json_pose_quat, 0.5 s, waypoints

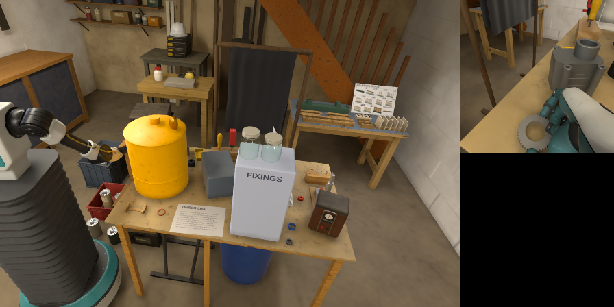R 540 -569 2, 54 -3 -84, -5 -100 0, 31, tips 16 15 108, 16 78 109, 6 44 74, -10 40 66, -21 39 60. Base. Camera -968 -877 1038, 81 -9 -57, -7 -100 5
{"arm": {"position": [0.540, -0.569, 0.002], "rotation": [0.008, 0.959, -0.022, 0.282], "gripper": 0.031, "thumb": [0.016, 0.015, 0.108], "index": [0.016, 0.078, 0.109], "middle": [0.006, 0.044, 0.074], "ring": [-0.010, 0.040, 0.066], "little": [-0.021, 0.039, 0.060]}, "base": [0.000, 0.000, 0.000]}

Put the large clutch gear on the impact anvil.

{"arm": {"position": [0.542, -0.570, -0.001], "rotation": [0.008, 0.959, -0.022, 0.283], "gripper": 0.014, "thumb": [0.016, 0.024, 0.106], "index": [0.017, 0.070, 0.107], "middle": [0.006, 0.044, 0.071], "ring": [-0.010, 0.040, 0.063], "little": [-0.020, 0.039, 0.057]}}
